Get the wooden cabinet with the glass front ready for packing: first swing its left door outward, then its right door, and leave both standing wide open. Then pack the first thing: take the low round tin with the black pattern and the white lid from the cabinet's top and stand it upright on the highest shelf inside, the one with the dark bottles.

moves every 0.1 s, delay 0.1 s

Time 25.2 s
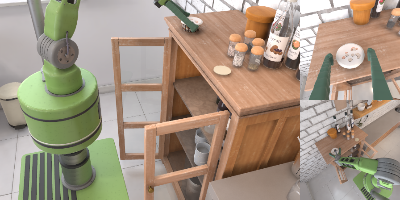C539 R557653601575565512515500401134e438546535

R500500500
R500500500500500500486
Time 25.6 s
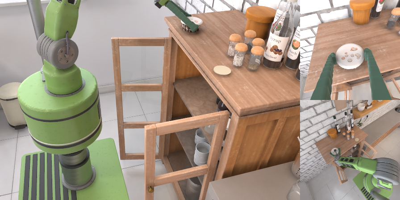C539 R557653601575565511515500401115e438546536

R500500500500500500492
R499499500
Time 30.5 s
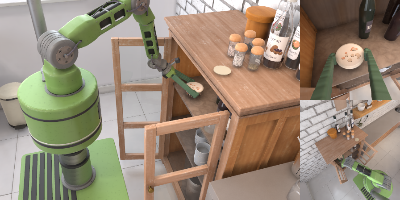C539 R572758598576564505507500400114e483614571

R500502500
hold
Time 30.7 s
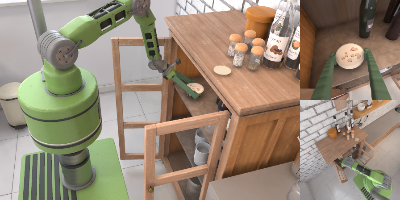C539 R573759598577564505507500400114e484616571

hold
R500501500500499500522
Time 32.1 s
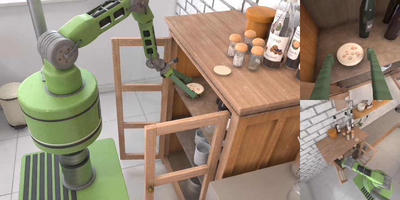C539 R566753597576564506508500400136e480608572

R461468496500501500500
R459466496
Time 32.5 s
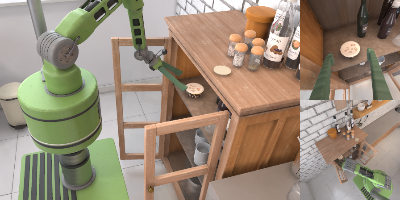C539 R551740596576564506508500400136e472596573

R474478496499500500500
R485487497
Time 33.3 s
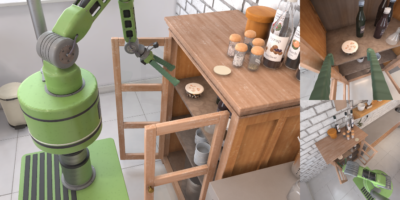C539 R540732595576564506508500400136e463585573

hold
hold
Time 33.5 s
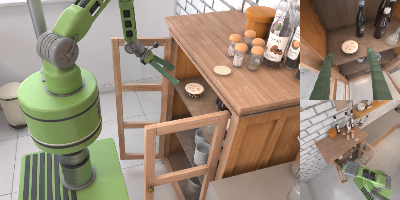C539 R540732595576564506508500400136e463585573

hold
hold
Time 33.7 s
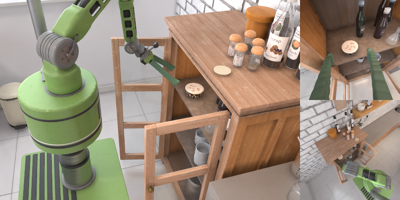C539 R540732595576564506508500400136e463585573

done
